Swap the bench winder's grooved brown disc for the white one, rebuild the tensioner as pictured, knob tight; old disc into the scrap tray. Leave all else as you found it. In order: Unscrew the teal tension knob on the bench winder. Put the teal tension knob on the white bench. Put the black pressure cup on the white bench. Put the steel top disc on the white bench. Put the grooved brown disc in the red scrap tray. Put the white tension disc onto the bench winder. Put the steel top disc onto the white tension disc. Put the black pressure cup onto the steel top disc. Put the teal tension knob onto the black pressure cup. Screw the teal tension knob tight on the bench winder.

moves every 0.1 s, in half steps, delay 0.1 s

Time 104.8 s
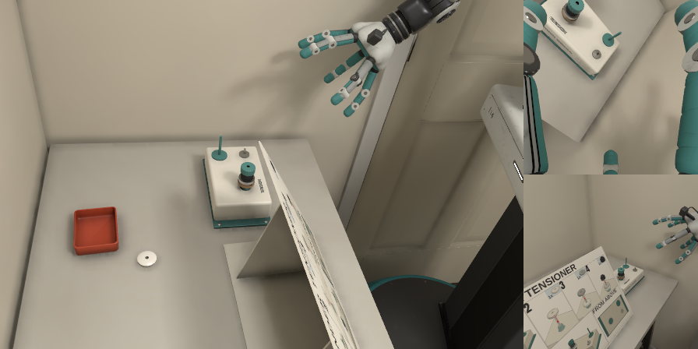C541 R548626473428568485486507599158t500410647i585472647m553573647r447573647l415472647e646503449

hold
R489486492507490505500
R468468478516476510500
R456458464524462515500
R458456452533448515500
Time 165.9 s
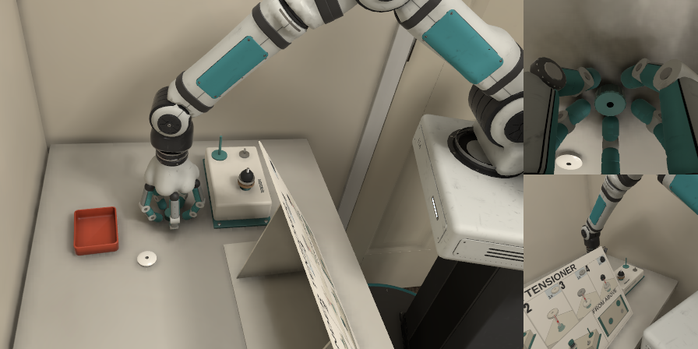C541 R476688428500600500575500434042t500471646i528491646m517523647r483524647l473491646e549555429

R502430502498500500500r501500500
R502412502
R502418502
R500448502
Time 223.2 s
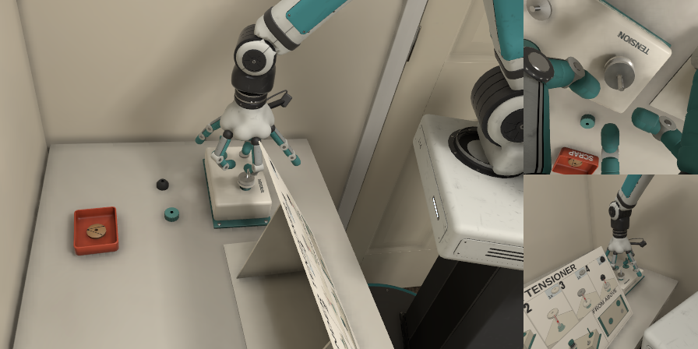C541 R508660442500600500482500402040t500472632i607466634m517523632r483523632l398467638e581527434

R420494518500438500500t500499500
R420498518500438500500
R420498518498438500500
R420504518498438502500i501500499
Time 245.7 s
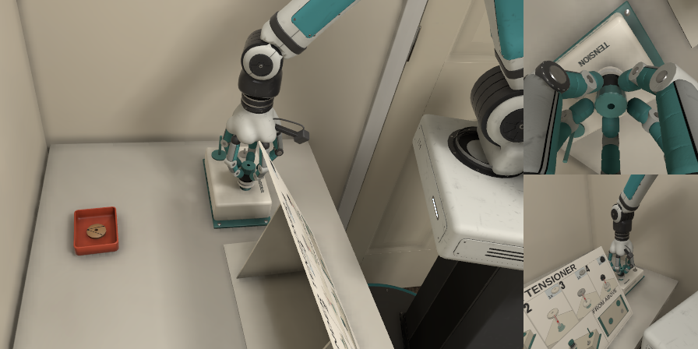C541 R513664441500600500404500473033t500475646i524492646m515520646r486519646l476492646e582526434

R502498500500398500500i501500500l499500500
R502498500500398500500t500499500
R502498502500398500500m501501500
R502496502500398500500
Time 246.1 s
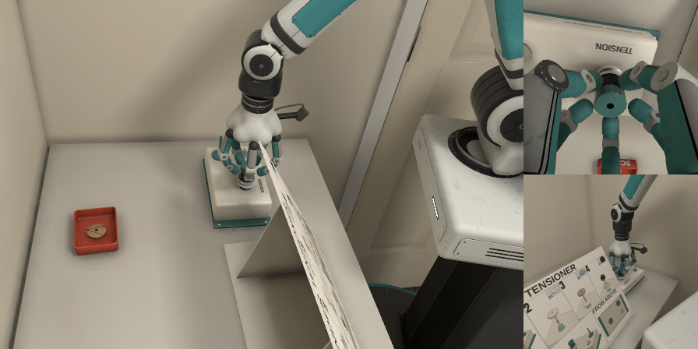C541 R513663441500600500451500413036t500474646i525492646m515521646r484521646l475492646e582526434

R500496502500398502500
R500498502500398502500l499500500
R502498502500398500500
R502498502500398500500
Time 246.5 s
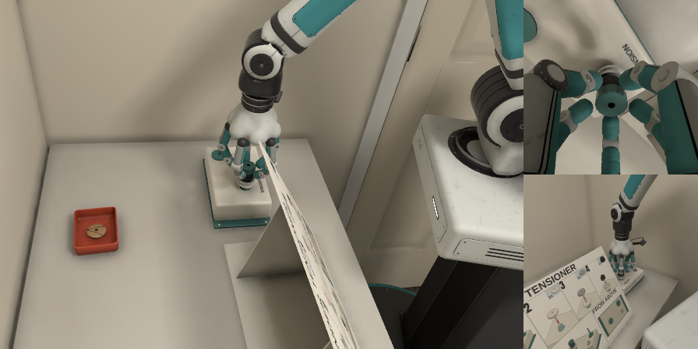C541 R512663441500600500518500402037t500474646i525492646m516522646r484522646l475492646e582526434

R502498502500398500500
R502498500500398500500
R502496500498406500500
R502498502498442500500
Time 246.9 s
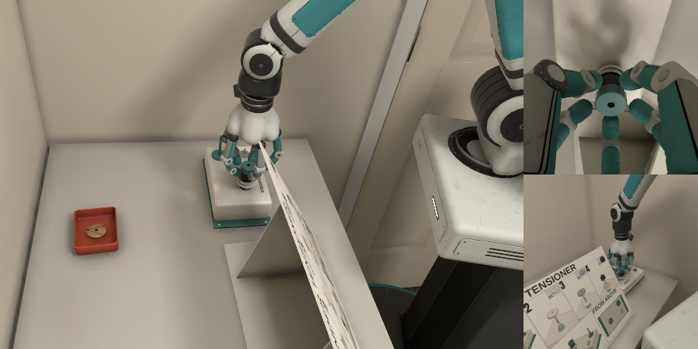C541 R512663441500600500587500450037t500474646i525492646m516522646r484522646l474492646e582526434

R502498502500480502500
hold
R502498502
Rm499499500r500500501l501500500
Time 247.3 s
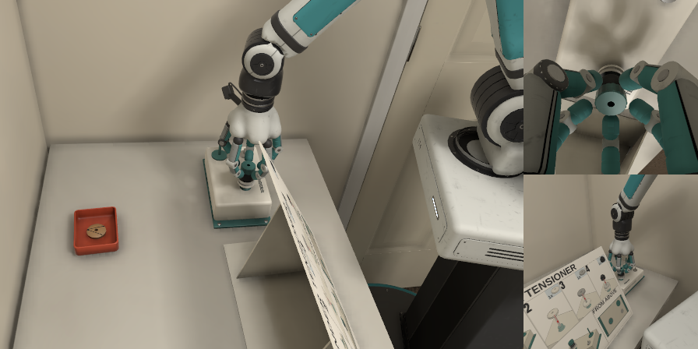C541 R513663441500600500594500466037t500474646i525492646m516522646r484522646l474492646e583526434

Rt500504500i496501500m497496500r502497500l504501500
hold
R502498502500502500500m497496500r503496500l504501500
Rt500504500i496501500m497496500r503496500l504501500
R502498502500504500500i496501500m497496500l504501500
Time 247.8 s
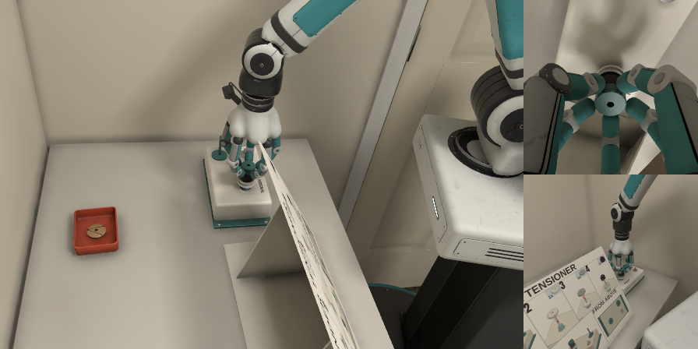C541 R513663441500600500594500465029t500478646i522493646m513518647r487519647l478493646e583526434

R502498500500514500500t500504500i496501500m498498500r503496500l502501500
R502500500500548500500t500499501i498501501m500500499r500499500l499500500
R502500502500582500500t500504498i494502497m495494496r504494497l507502497
R502500502500598500500t500509495i487505493m490488492r508489493l514504493
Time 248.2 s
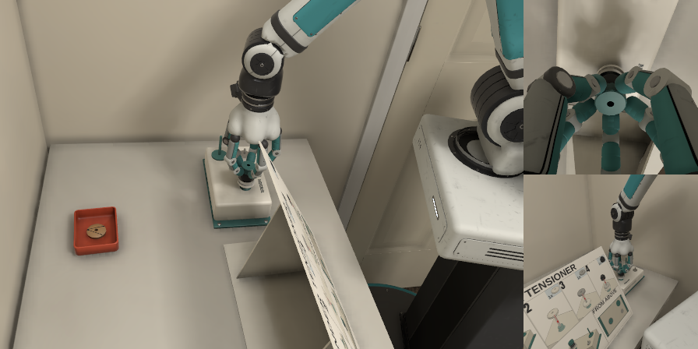C541 R513663441500600500582500442026t500479647i520493647m513517647r488517647l479493647e583526434

R500500502500602500500t500513492i483506489m487484489r511485489l519506489
R500498502500602500500m488485490l518505490
R502498502500600500500t500511494
R502498502500600500500
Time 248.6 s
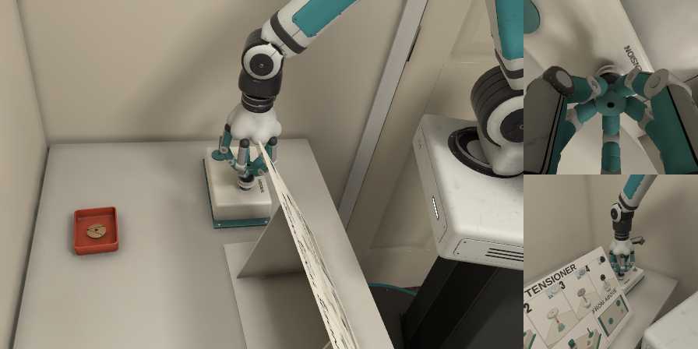C541 R513663441500600500518500402023t500481645i518494646m512515646r489516646l481494646e582526434

R502498502500602500500
R502498502500602500500
R502498502500602500500
R502498502500602500500
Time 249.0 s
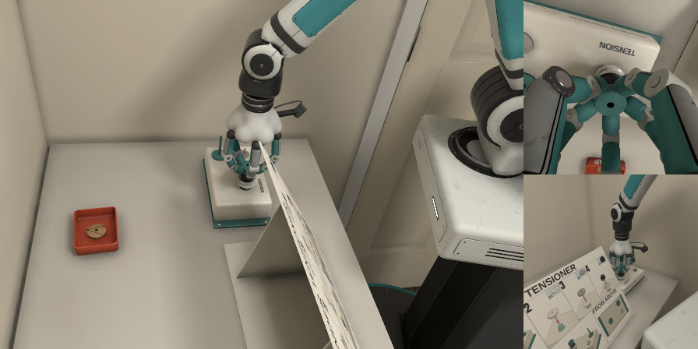C541 R513663441500600500444500417023t500481646i518494646m512515646r489516646l481494646e582526434

R502498502500600500500
R502498502500600500500m487487490
R502498502500602500500
R502498502500602500500
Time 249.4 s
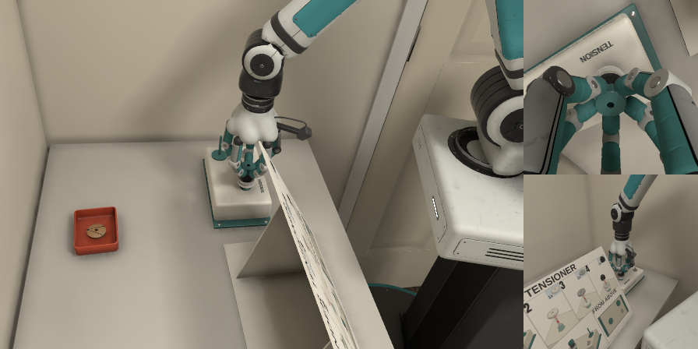C541 R513663441500600500402500480023t500481646i518494646m512515646r489516646l481494646e582526434

R502498502500594500500
R502498502500558500500
R502498502498520500500
hold
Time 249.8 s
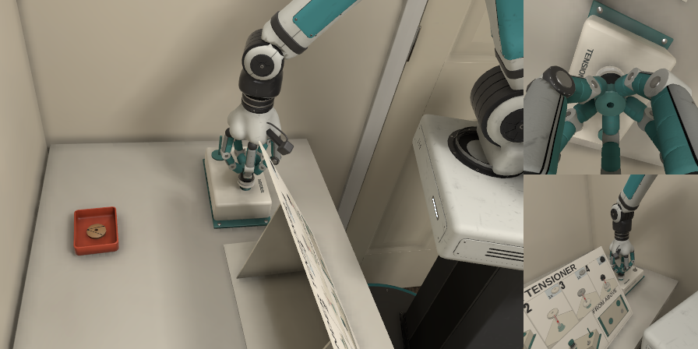C541 R512663441500600500406500535023t500481646i518494646m512515646r489516646l481494646e582526434

Ri484504490
Rt500508496i487503493m490490493r508489493l513504493
Rt500503499i496501498m497496498r503496498l505501498
Rt500499500i501500500m500501500r500501500l499500500
R502498502500498500500
Rm500501500r500501500
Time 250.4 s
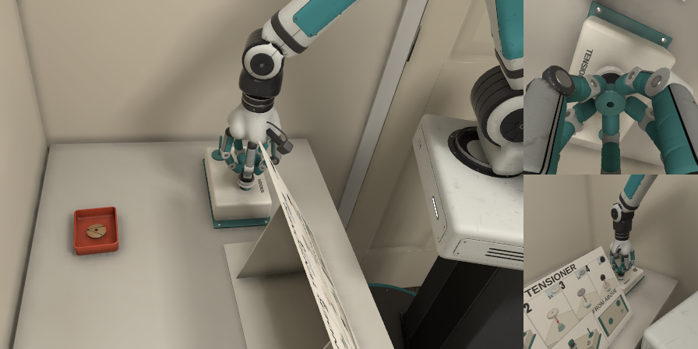C541 R513663441499600500406500535026t500479646i520494646m513516647r488517647l479493646e582526434

Rt500499500i500500499r499500500l499500500
R502498502500492500500t500497500i502499500m501502500r498502500l497499500
R502498502500456500500t500495499i504498499m502503499r497503499l496498499
R502498502500418500500t500497500i504498500m503503500l497499500
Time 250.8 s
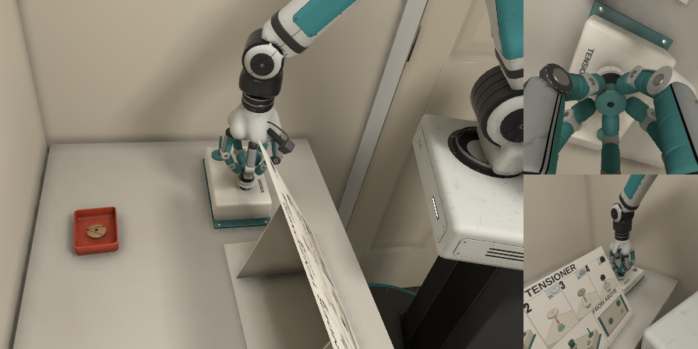C541 R513663441500600500404500527029t500477646i522493646m513518647r487518647l477493646e582526434

R500498502500402500500i503499500m502503500r498503500
R500500502500398500500t500499501
R502500502500398500500i501500501
R502498500500398500500m500501500
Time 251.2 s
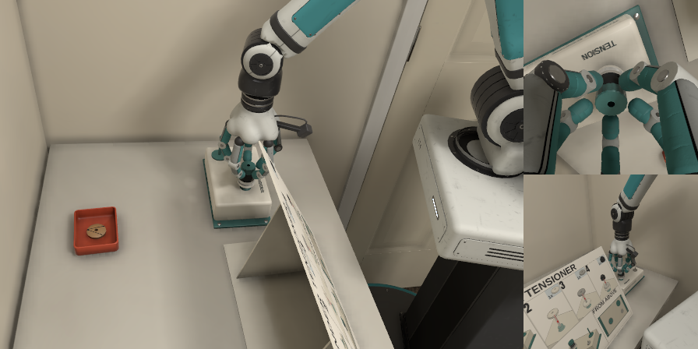C541 R512663441500600500411500455036t500474646i525492646m516521646r484521646l475492646e582526434

R502498500500398500500t500499500
R502498502500398502500l499500500
R502498502498398502500
R502498502500398500500
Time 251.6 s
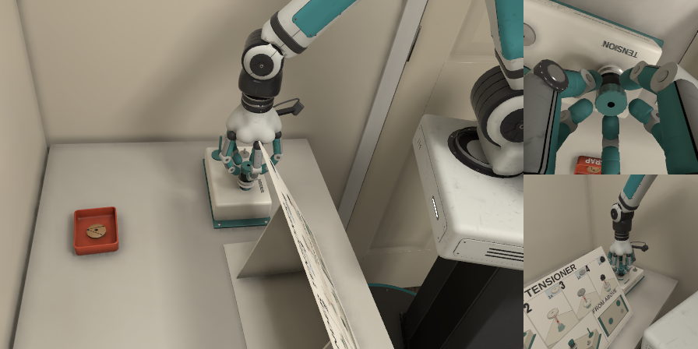C541 R512663441500600500469500405037t500473646i525492647m516521646r484521646l475492646e582526434

R502498502500398500500
R502498500500398500500
R502498502500398500500
R502498502500398500500
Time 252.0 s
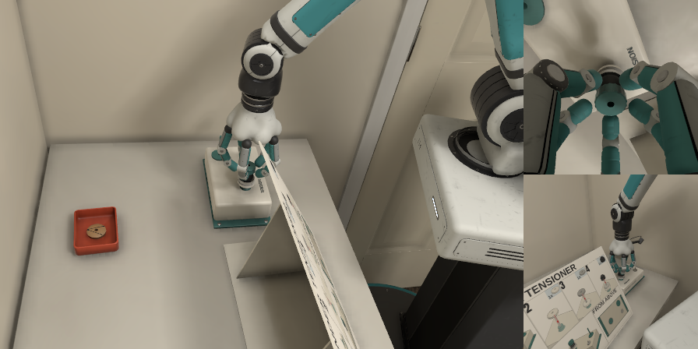C541 R513663441500600500545500411037t500473646i525492647m516521646r484521646l474492646e582526434

R502498502500398502500
R502498502498406502500
R502498502498442500500
R500498502500480500500
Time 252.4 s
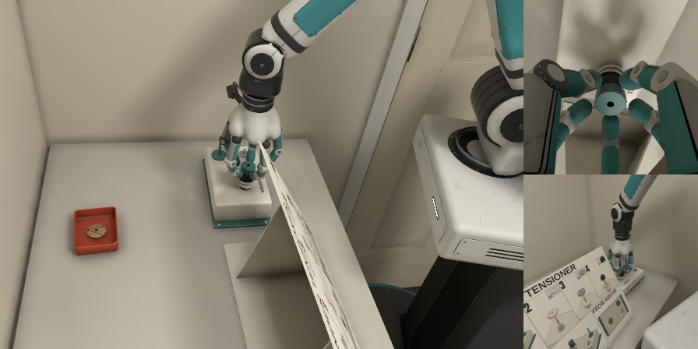C541 R513663441500600500592500462037t500473646i525492647m516521646r484521646l474492646e583526434

hold
hold
Rt500501500i498500500m499499500r501499500l501500500
Rt500504500i495501500m497496500r503497500l504501500
R502498502500502500500
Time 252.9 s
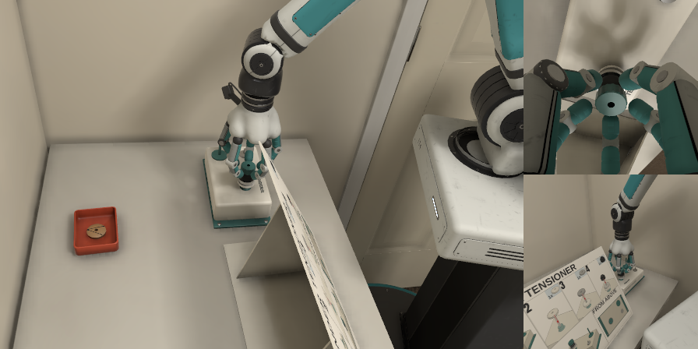C541 R512663441500600500594500465036t500474646i525492647m515521646r485521646l474492646e582526434

Rt500504500i495502500m497496500r503497500l504501500
R502498500500504500500t500504500i495502500m497496500r502496500l505501500
R502500500500514500500t500504500i495502500m497496500r502496500l505501500
R502500502500548500500t500504500i499500499m500500499r502496500l505502500
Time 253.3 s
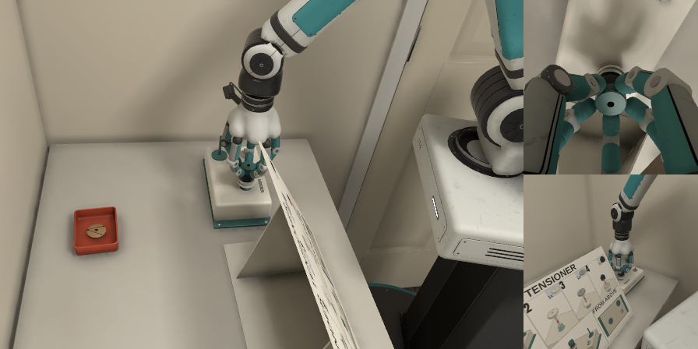C541 R513663441500600500593500462027t500479646i520493647m513517647r488517647l479493647e582526434

R502500502500582500500t500502499i495502497m497496497r502497498l504502498
R502500502500598500500t500506496i488504493m492490494r506491494l511504494
R502500502500602500500t500511494i481506490m488484490r510486490l517505490
R502500502500602500500t500512493i481507489m487484489r510485490l518505489
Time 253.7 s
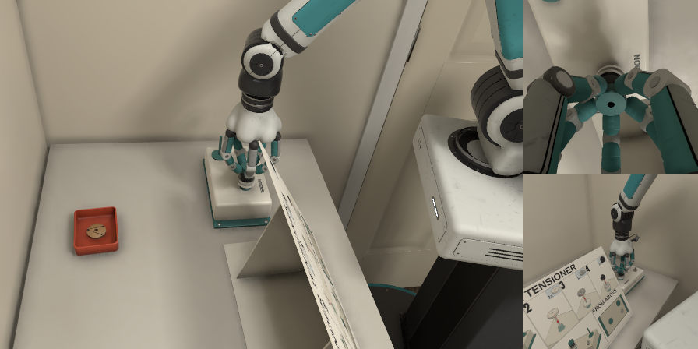C541 R513663441500600500554500416024t500480646i519494647m513516646r489516646l481494647e582526434

R502498502500602500500t500511494m488485490
R502498500500602500500i482506490l517506490
R502498500500600500500l516506490
R502498502500600500500m488486490
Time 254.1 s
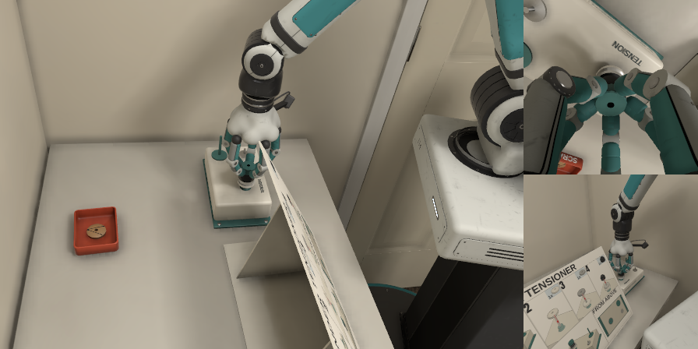C541 R513663441500600500479500402023t500481646i518494646m512515646r489516646l481493646e582526434

R500498502500602500500
R500498502500602500500
R500498502500600500500
R500498502500600500500
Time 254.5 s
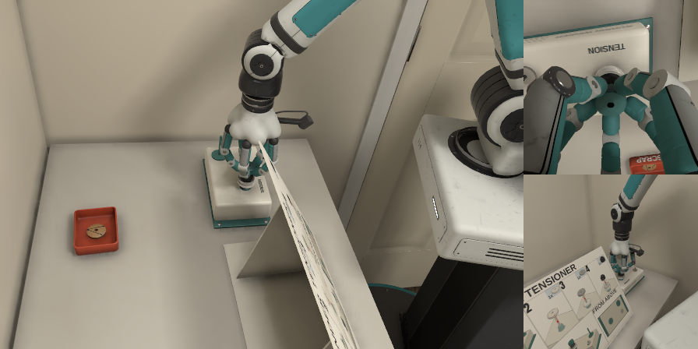C541 R513663441500600500416500445023t500481646i518494646m512515646r489516646l481493646e582526434

R502498502500602500500
R502498502500602500500
R502498502500594500500
R502498502500558500500
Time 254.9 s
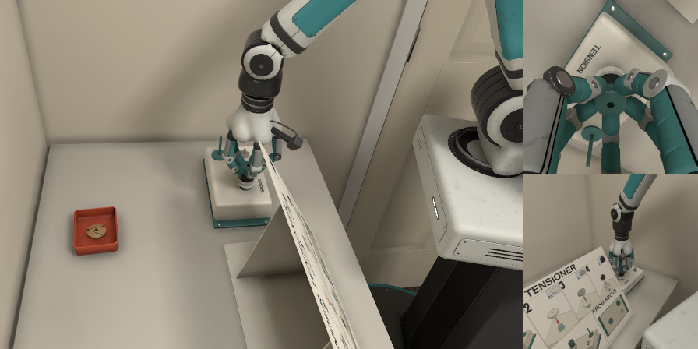C541 R513663441500600500402500519023t500481646i518494646m512515646r489516646l481493646e582526434

R502498502500520500500
Rt500509495i485505492m489489492r509488492l514506492
Rt500507497i487504494m490491494r507491494l511506494
Rt500505498i490503496m493493496r506493496l508504496
Rt500502499i496501498m498497498r502497498l503501498
Rt500500499i500500499m500500499r500500499l501500500
Rm500500499r500500499l500500499
R502500502500498500500t500499500i501500500m500501500r500501500
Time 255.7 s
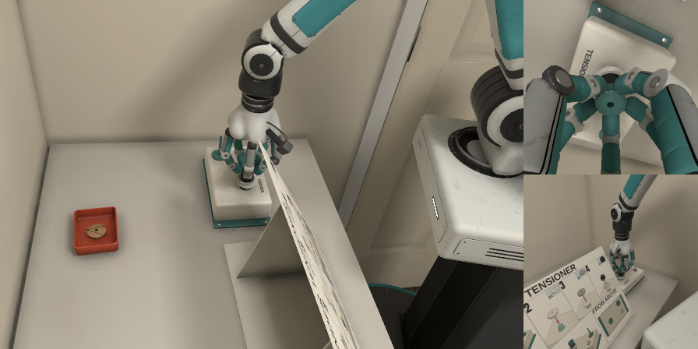C541 R513663441500600500406500535026t500479646i520493647m513517646r488517646l480493647e582526434

Rt500499500m500501500r500501500l499500500
R502498502500492500500t500497500i503499500m502502500r498502500l497499500
R502498502500456500500t500495500i506498499m503505500r497504500l495498500
R500498502500418500500l496499500
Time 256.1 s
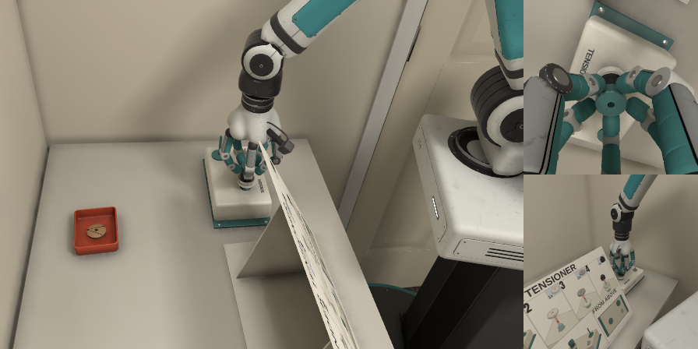C541 R513663441500600500404500527030t500477646i522493647m514518646r487518646l478492646e582526434

R500498502500402502500i504499500
R502498500498398502500t500499501i501499501r499501501
R504498501500398500500
R502498502500398500500
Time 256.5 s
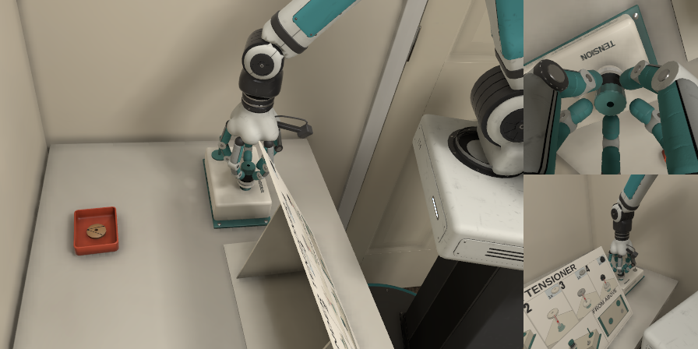C541 R513663441500600500411499455038t500473646i526491647m516522646r485522646l475491646e582526434

R500498500500398500500
R502498502500398500500
R502500502500396500500
R502500502500398500500
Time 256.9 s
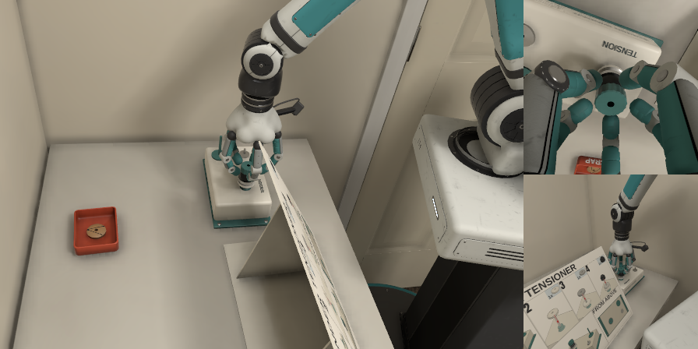C541 R513663441500600500469500405038t500473647i526491647m516522646r484522647l475491646e582526434

R502498502500398502500
R502498502500398502500
R502498502500398500500
R502498500500398500500
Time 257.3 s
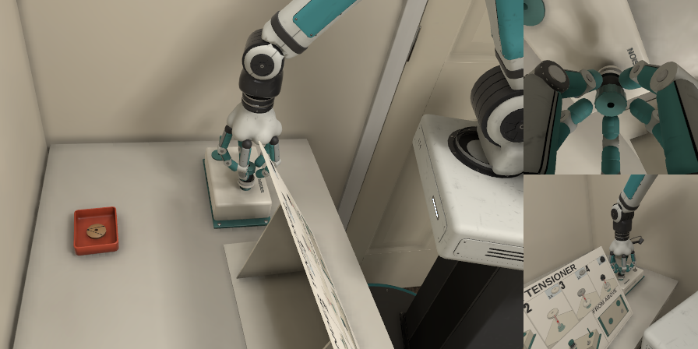C541 R513663441500600500545500411038t500473647i526491647m516522646r484522647l475491646e582526434

R502498500500398500500
R502498502500404500500
R502498502498442500500
R502498502498480500500
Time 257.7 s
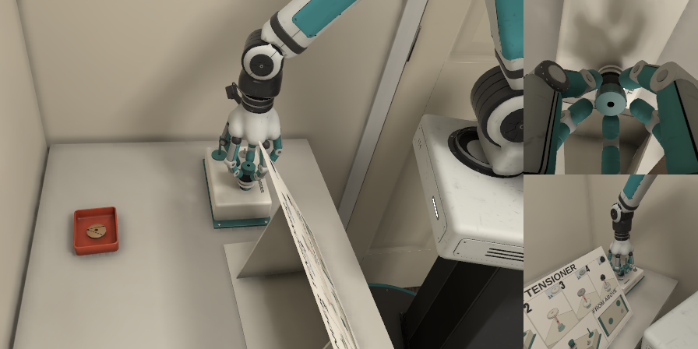C541 R513663441500600500593500463038t500473647i526491647m516522646r484522647l475491646e582526434

hold
hold
Rt500502500i498501500m499499500r501498500l501501500
R500498502500502500500t500506500i495502500m497496500r503495500l504502500
Ri495502500
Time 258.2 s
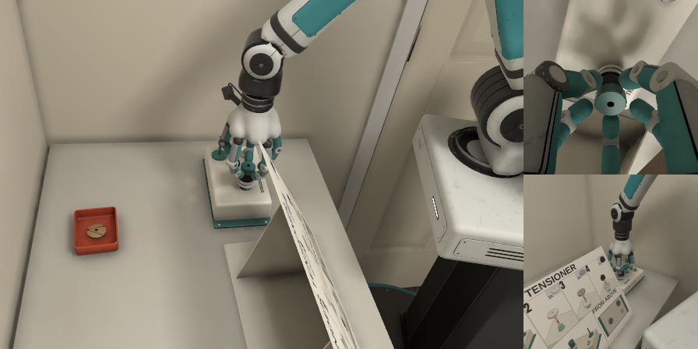C541 R513663441500600500594500466036t500474647i525492647m516522647r485521647l475492646e582526434

R502498502500502500500t500506500i494502500m497496500r504495500l504501500
R502500502500504500500t500506500i494502500m497496500r504495500l504501500
R502500502500514502500t500501499i494502499m497496500r501499499l504501500
R502500502500548500500t500500499i499501499m499500500l505501500
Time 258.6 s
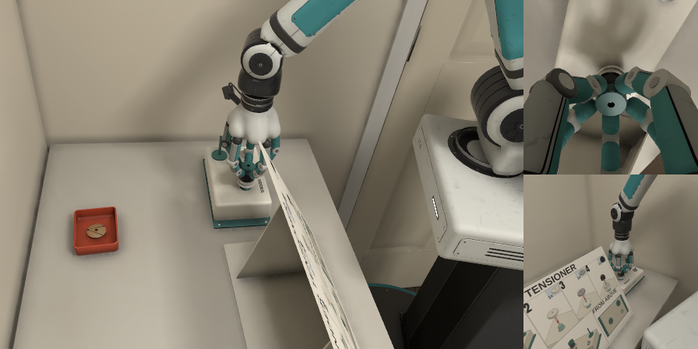C541 R512663441500600500593500463026t500480648i520493648m513518647r488517648l479493647e582526434

R504500499500582500500t500506497i493502496m496496497r505493496l504501497
R502500500500598500500t500511495i487505493m493490494r509487493l511504494
R502498502500602500500t500515493i481507489m489485490r512483490l516506490
R502498502500602500500i480507488m488485489r512483489l516506490
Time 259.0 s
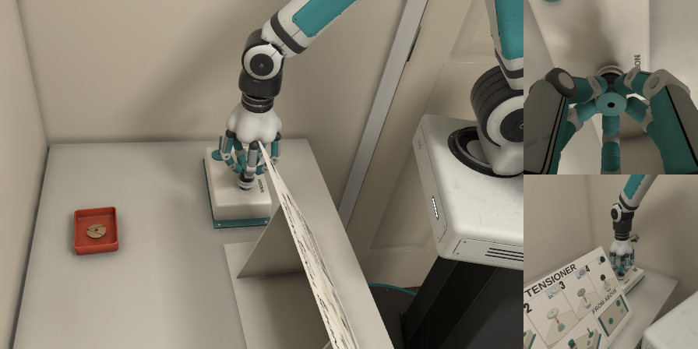C541 R512663441500600500554500416024t500481647i519494647m513516647r488516647l481493646e582526434

R502498500500602500500t500514493i481506489m488486490
R502498500500602500500
R502498500500602500500l515506491
R502498500500602500500
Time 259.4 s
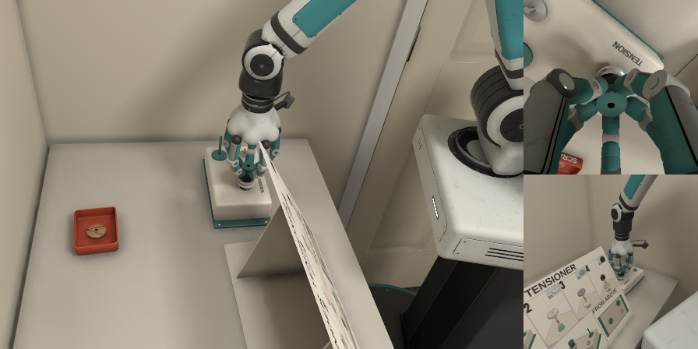C541 R513663441500600500479500402023t500481647i518494647m513516646r489516647l482493646e582526434

R502498500500602500500
R500498500500602500500
R500498500498600500500
R500498502498600500500
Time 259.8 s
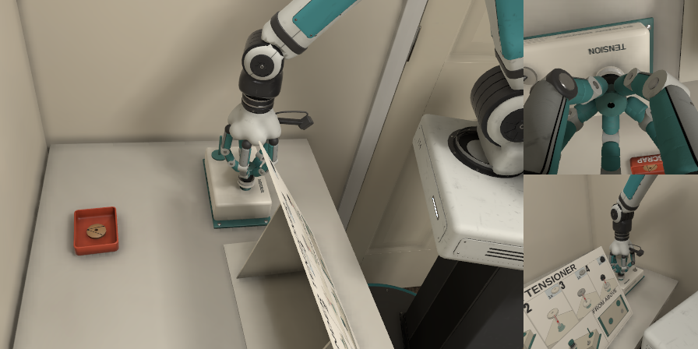C541 R513663441500600500416500445023t500481647i518494647m512516646r489516647l482493646e582526434

R500498502500598500500
R500498500500574500500
R500498502500548500500
R500498502500536500500
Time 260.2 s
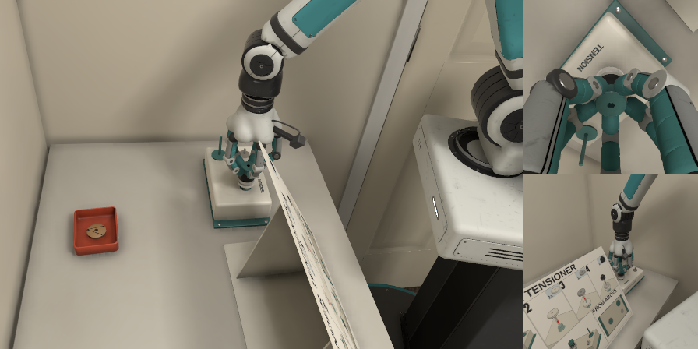C541 R513663441500600500400500505023t500481647i518494647m512516646r488516647l481493646e582526434

R500498502500532500500
R500498502500532500500i481505489l515508491
R500498502500530502500
R500498502500518502500
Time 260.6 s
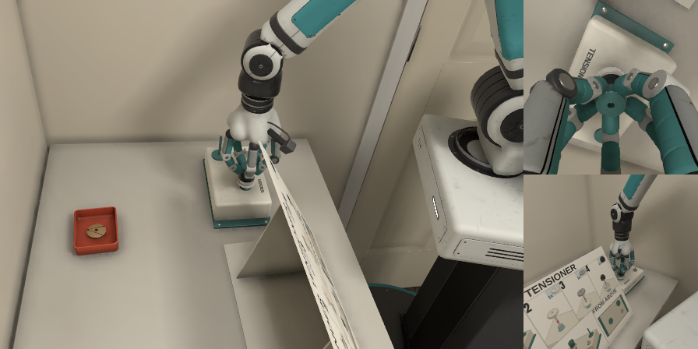C541 R513663441500600500405500530023t500481647i518494647m512516646r488516647l481494646e582526434

R500498502500506500500
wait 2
Rt500507497i490503495m494493496r506491495l508504496
Rt500501500i499500500m500499500r500499500l501500500
Rt500499500i501500500m500501500r500501500l499500500
Rm500501500r500501500
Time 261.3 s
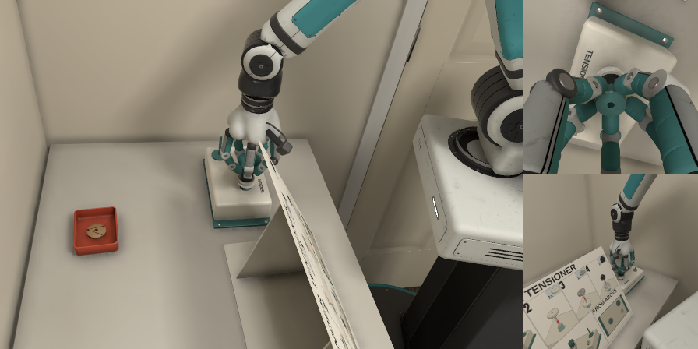C541 R513663441500600500407500536025t500480647i519493647m513516647r488516647l480493647e582526434

R502500502500498500500t500500499i500500499m500501499r500501499l499500499
R502500502500490500500t500499499i501500499r499501499
R502500502498454502500t500495499i505499499m503504499r497504499l495499499
R502498502498418502500t500492499i507498499m504506500r496505500l492499500
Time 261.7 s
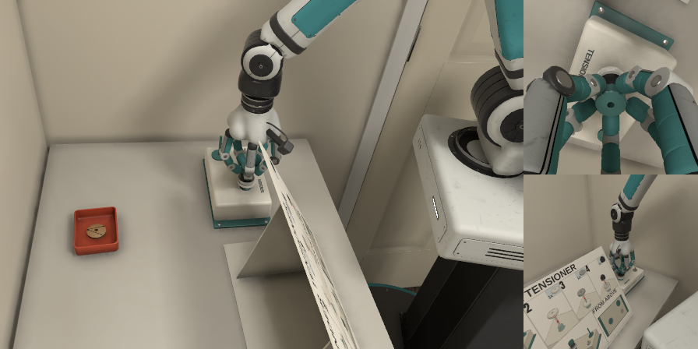C541 R512663441500600500404500528028t500478647i521493647m514518646r487518646l479492646e582526434

R502496502500402500500t500494500i505498500m503505501
R502498502500398500500t500498500m500502501r499502500l497499501
R502500502500396500500i500500501l501500501
R502498502500398500500
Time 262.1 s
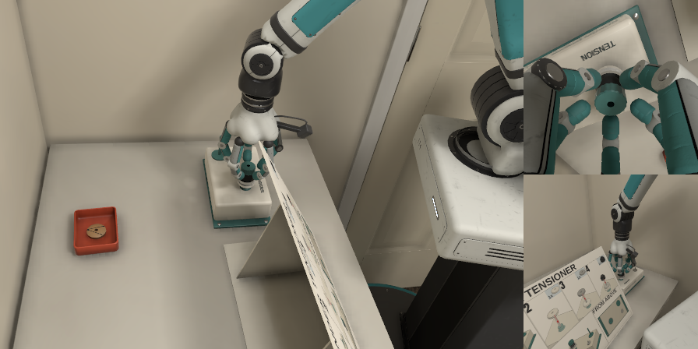C541 R512663441500600499411500455039t500472646i526491646m517523647r484522646l472491646e582526434

R502498500500398502500
R502498500500398502500
R502498502500398500500
R500498502500396500500
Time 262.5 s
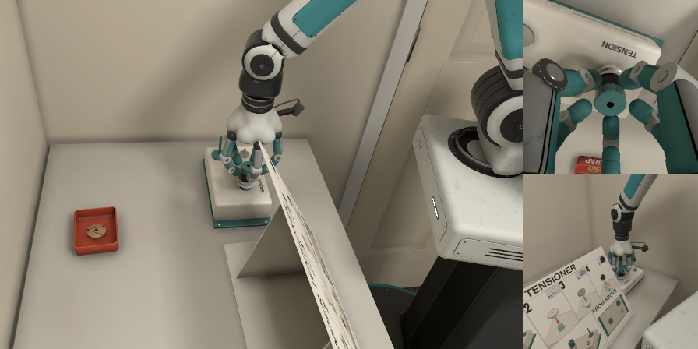C541 R513663441500600500469500405038t500473646i526492647m516522647r484522646l474492647e582526434

R502498502500396500500
R502498502500398500500
R502498502500398502500
R502498502500398502500
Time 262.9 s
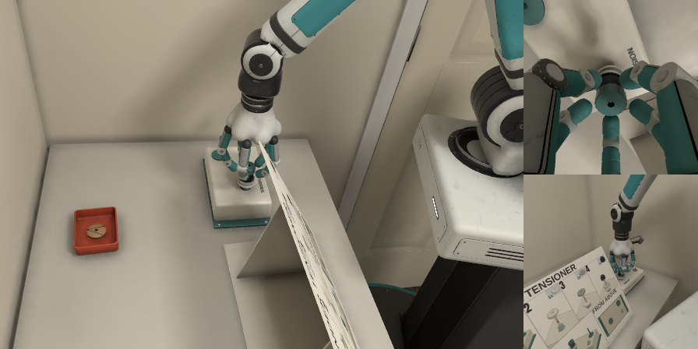C541 R512663441500600500545500411038t500473646i526492647m516522647r484522646l474492647e582526434

R502498502500398500500
R502498500500404500500
R502498500500442500500
R502498502500480500500
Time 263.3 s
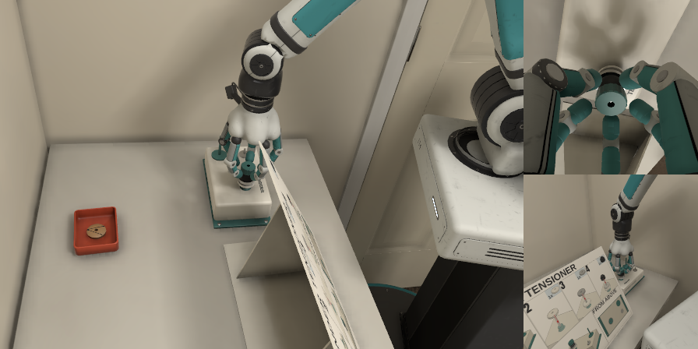C541 R512663441500600500593500463038t500473646i526492647m516522647r484522646l474492647e582526434

hold
hold
R502500502498502500500t500501500i497501500m499498500r500499500l502501500
Rt500504501i494502500m497496500r502496501l505502500
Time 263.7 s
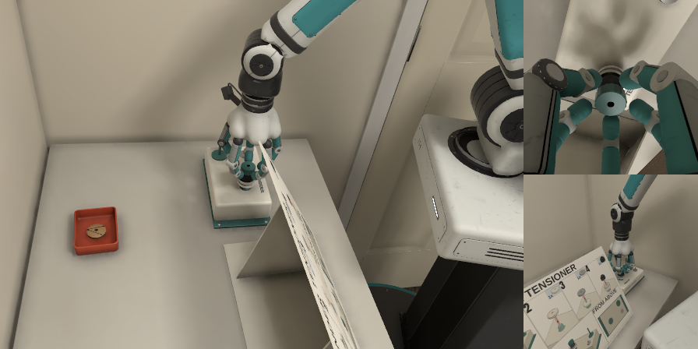C541 R512663441500600500594500467038t500473646i526492647m516522647r484522646l474492647e582526434

R502498502500502500500m497496500
Rt500505500i494502500m497496500r503496500l505501500
R502498500500504500500t500506500i494502500m497495500r504495500l505501500
R502498502500514500500t500506500i494502500m497495500r504495500l506502500
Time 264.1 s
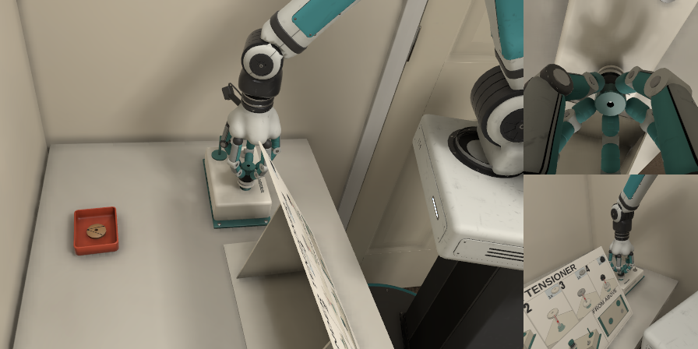C541 R513663441500600500594500465029t500478647i520493647m513518647r487518647l479493647e582526434

R502498502500548500500t500503500i499501499m500499500r504495500l501500500
R502500502500582500500t500504498i493503496m496495497r503495497l506502497
R502502502500598500500t500509495i486505492m492489493r507490493l513504493
R502500502500602500500t500513492i479507488m488484489r511485488l519506489
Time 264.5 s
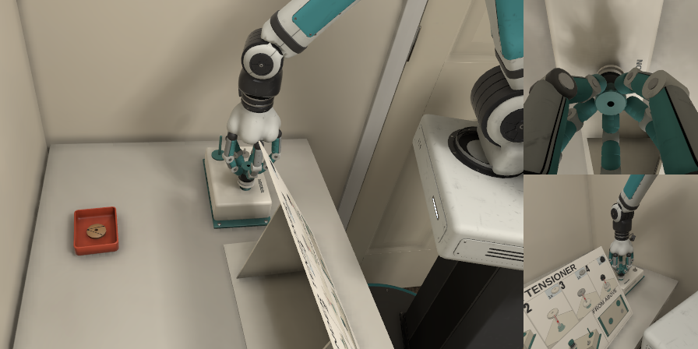C541 R513663441500600500570500428025t500480647i519494648m513517647r488516648l480494647e582526434

R502500502500602500500t500514492i479507488m487484488r512484488l520506488
R502498500500600500500t500513493l519506489
R502498500500600500500r511484489
R502498502500602500500m488485489
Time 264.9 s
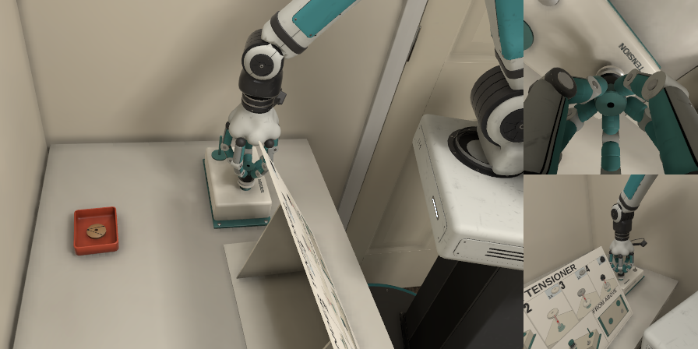C541 R513663441500600500499500400023t500481646i518494647m512516647r489516647l481493647e582526434

R500498502500602500500
R500498502500602500500
R500498502500602500500
R500498502500600500500
